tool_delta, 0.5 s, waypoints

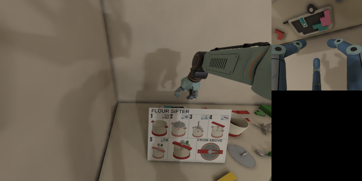R 294 364 455, 7 93 35, -67 -21 71, 53, tips 0 -34 147, 30 17 147, -30 17 146. Base. Camera 628, 0 60 80, 100 0 0

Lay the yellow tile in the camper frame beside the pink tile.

R521411402502490539499t500500500i500500500m501500500
